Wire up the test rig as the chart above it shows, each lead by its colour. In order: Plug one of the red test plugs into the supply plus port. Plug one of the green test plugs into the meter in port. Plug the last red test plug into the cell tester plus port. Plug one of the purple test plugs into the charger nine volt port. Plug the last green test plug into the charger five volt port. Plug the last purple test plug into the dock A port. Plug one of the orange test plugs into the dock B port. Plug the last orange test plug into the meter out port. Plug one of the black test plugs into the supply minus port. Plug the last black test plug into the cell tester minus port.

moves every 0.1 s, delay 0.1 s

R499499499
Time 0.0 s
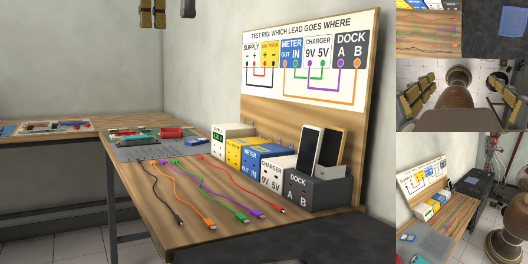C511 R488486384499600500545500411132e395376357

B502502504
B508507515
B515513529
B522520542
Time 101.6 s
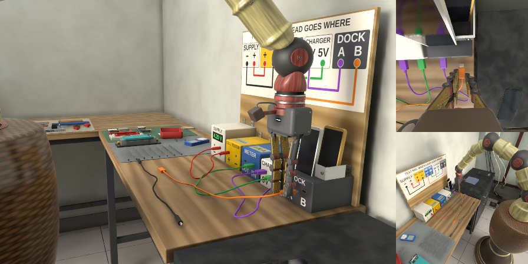C511 R548567423499600500539500408016e470425415

R501500500
hold
hold
R499498500
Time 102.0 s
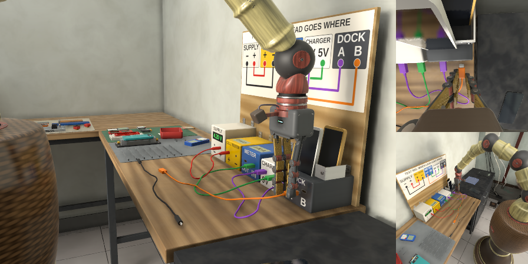C511 R549568424500600500538500408016e471427415

hold
hold
hold
R501498501
R504498502
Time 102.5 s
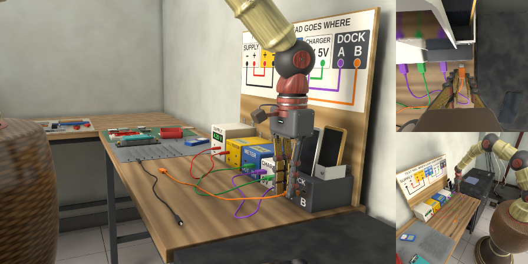C511 R549568424500600500538500408016e471427415

R505499502
R505498502
R505497502500500499500
R505496502
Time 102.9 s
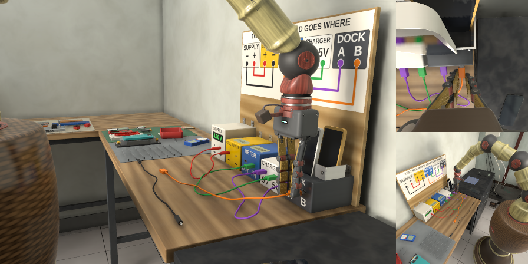C511 R552568425500600500538500408016e472429416

R506496503501500498500
R508495503
R509495504
R511494504501500497500
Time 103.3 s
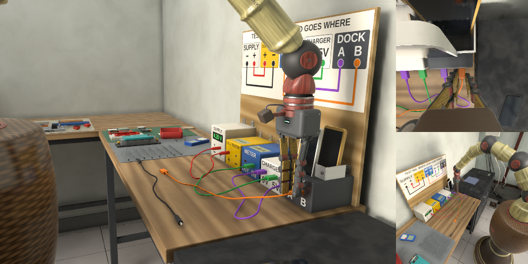C511 R553568426499600500538501408016e473430416

R511494504501499496500
hold
R505495502500500497500
R502496501500500498500
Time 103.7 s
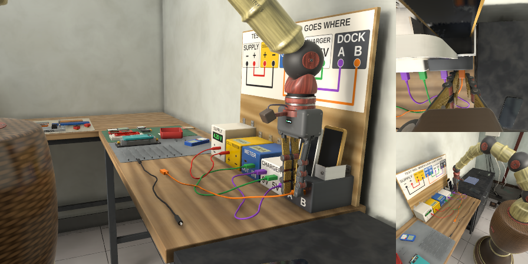C511 R554568426500600500539500408016e474431417

R499497500500500499500
R497498499500500500500
R496498499
hold
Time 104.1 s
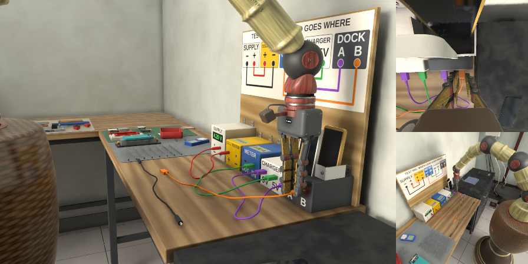C511 R554568426500600500539500408016e474430417

hold
R498498500
R500497501500500500518
hold
hold
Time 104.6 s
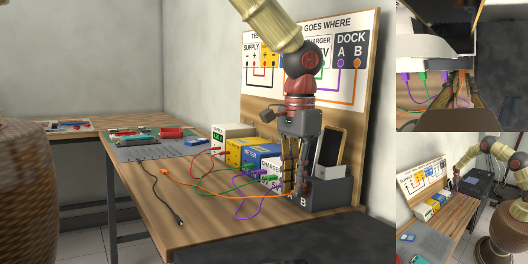C511 R554568426500600500539500408016e474430417

hold
hold
hold
R499498499
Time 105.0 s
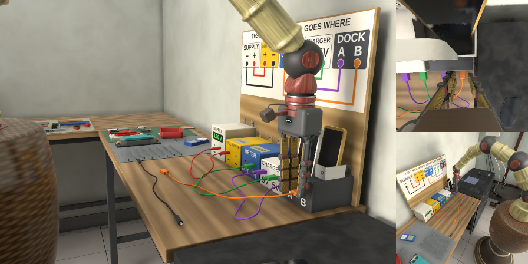C511 R554568426500600500539500408034e474430417

hold
hold
hold
R495489498
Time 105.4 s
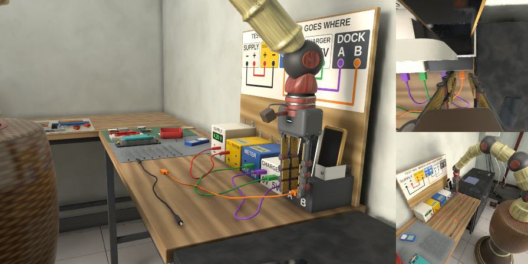C511 R554568426500600500539500408034e474430417

R489479499
R475477507500498500500
R462482518500493500500
R458489528500484500500
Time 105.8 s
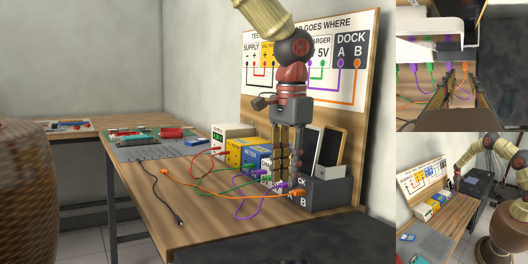C511 R547561428500600500541500409034e469423417

R459495533500477500500
R460499535500472501500
R461498534500470501500
R460497534500470501500
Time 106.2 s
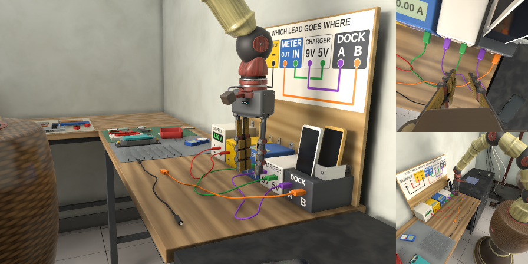C511 R529559442501600500571499429034e459414424

R460497534500470500500
R460498535500470500500
R460498535500470501500
R460498534500470501500
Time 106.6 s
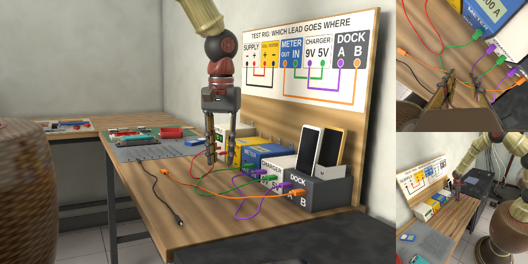C511 R512559457501600499595499468034e450409432

R460498534501470501500
R460498534501470501500
R461499534500470501500
R461500535500471500500
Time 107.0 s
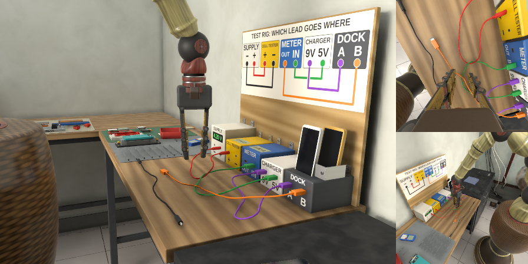C511 R494559472501600499599500513034e441405440

R461501534501474500500
R465502530501482501500
R471504525501490501500
R479503518501495501500
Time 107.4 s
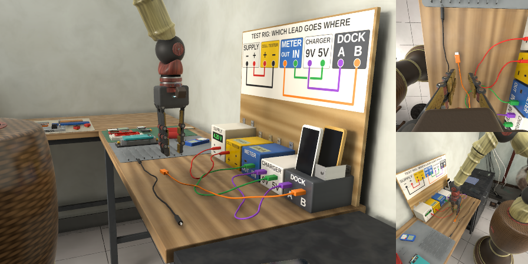C511 R478560485501600499589500545034e433404448

R487502510
R494500504
R497499501
hold
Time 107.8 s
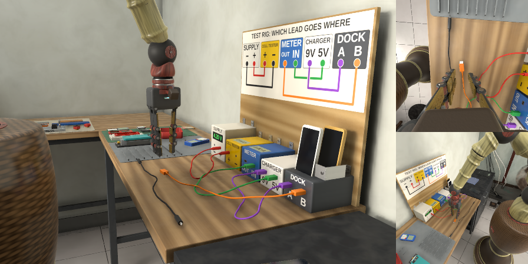C511 R474562490500600500588500548034e431404451

hold
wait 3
R500499499
hold
R500499499
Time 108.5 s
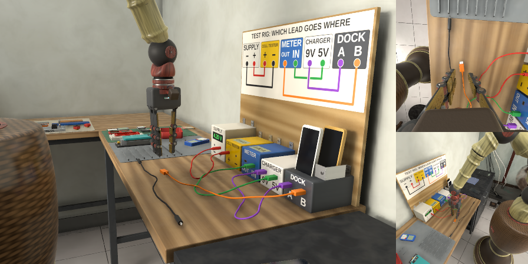C511 R474562490500600500588500548034e431404451

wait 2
R500507498500499499500
R501516498500498499500
R501523498500497500500
R502525499
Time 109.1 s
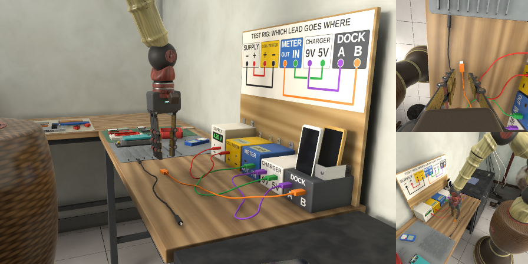C511 R474566489500600500587500549034e433407453

R500524498500499500500
R499520498
R499512499
R499505499
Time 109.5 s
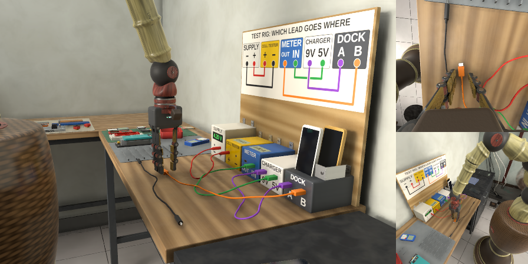C511 R475576489500600500586500551034e438414456

hold
hold
R499499500500500500466
hold
hold
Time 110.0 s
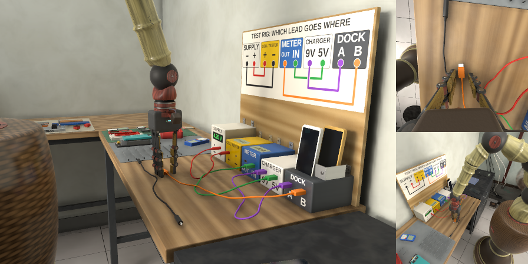C511 R474578489500600500586500551034e438415457

hold
hold
hold
hold
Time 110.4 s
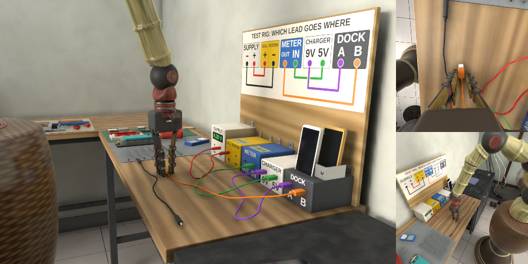C511 R474578489500600500586500551017e438415457

hold
hold
hold
hold
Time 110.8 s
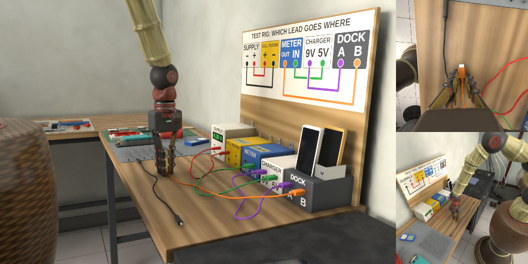C511 R474578489500600500586500551016e438415457

hold
R500487499
R501475499500502500500
R507467497500512500500
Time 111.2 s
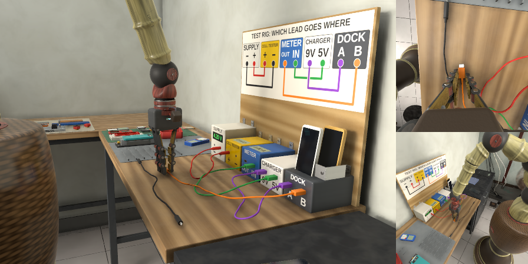C511 R475575489500600500586500551016e438414456

R515468495500523500500
R524476494500532500500
R529486494500536500500
R531494493500537500500
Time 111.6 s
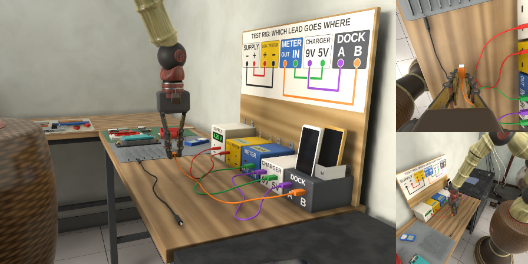C511 R482564487500600500599500515016e436407451

R532497492500537500500
R532498492500537500500
R531498492500537499500
R531499492500537499500
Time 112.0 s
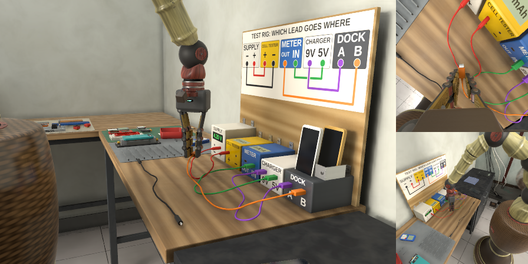C511 R497563484499600500592500460016e442410448

R531498493500537499500
R531500495500536499500
R531502496500534500500
R531506500501526499500
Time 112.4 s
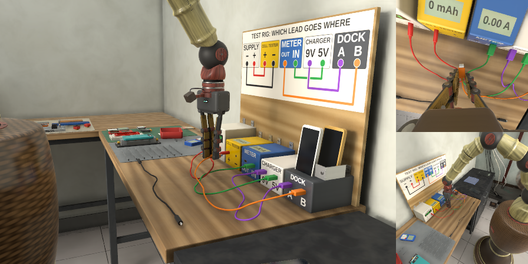C511 R511564482500600499557500418016e449415447

R530509503501516499500
R521509504500507499500
R513505504500502499500
R505501502
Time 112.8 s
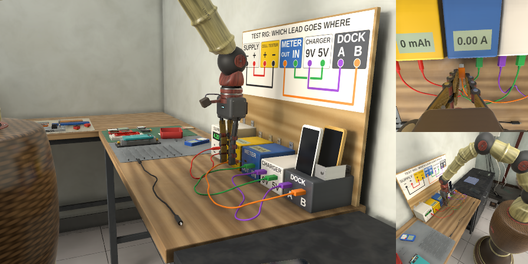C511 R523568483500600500538500408016e457423448

R500499500
R499498500
hold
hold
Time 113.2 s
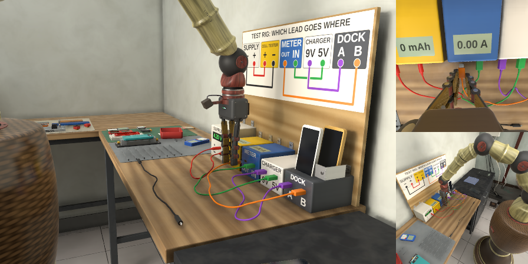C511 R524568484500600500538500408016e458424448

hold
hold
R498497500
hold
hold
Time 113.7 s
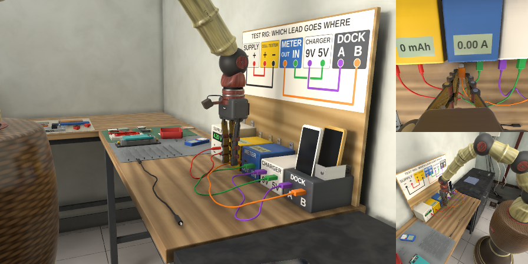C511 R524568484500600500539500408016e458424448

hold
R501498501
R503498502
R505498502
R505499502
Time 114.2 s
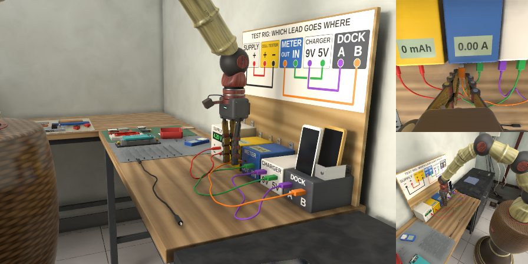C511 R525568485500600500539500408016e458425448

R504498502
R505497502500500499500
R506496503501500498500
R507496503
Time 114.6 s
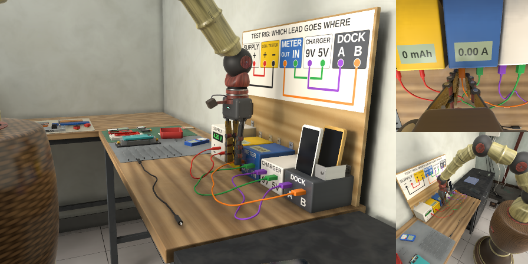C511 R527569485500600500539500408016e460426449

R509495504
R510494504501500497500
R508494504
R507494503
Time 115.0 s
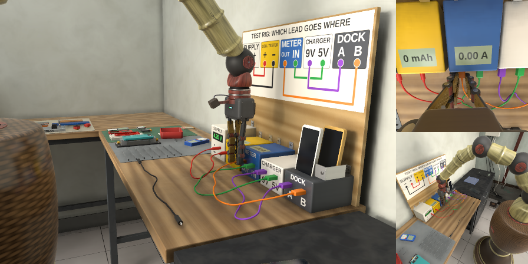C511 R528569486500600500539500408016e460428449

R505495502
R502496501501500498500
R499497500500501500500
R497498499
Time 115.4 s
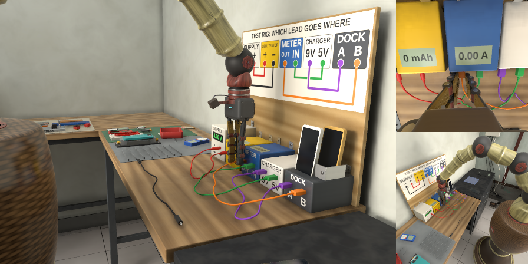C511 R528569486500600500539500408016e460427449

R496499499500500500500
hold
hold
R499498499
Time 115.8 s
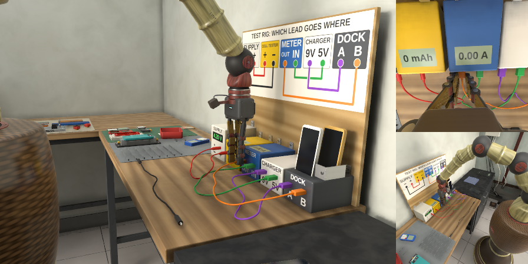C511 R528569486500600500539500408016e460427449

R500498500500500500518
R501498500
hold
hold
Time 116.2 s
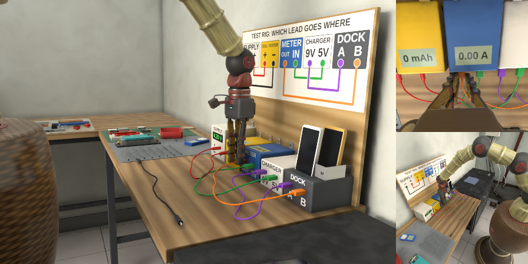C511 R528569486500600500539500408016e460427449

hold
hold
hold
hold
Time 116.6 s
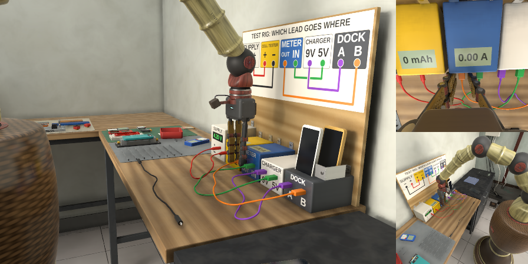C511 R529569486500600500539500408034e461427449

hold
R498498500
hold
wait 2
R494487498
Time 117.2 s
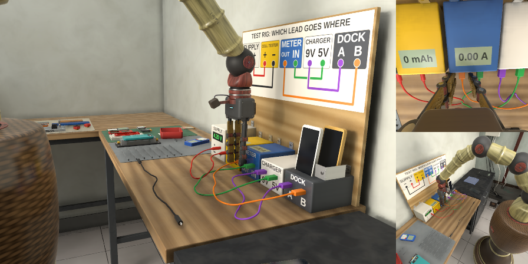C511 R529569486500600500539500408034e460427449

R487477497500499500500
R471475503500494500500
R454482511500488500500
R448489519500478500500
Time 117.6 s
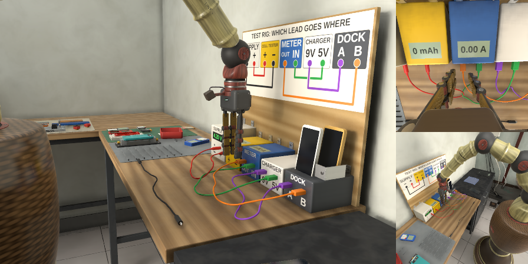C511 R523562486500600500542500409034e455420448

R448495522499469500500
R450499522499465500500
R450499522500464501500
R450498522500464501500
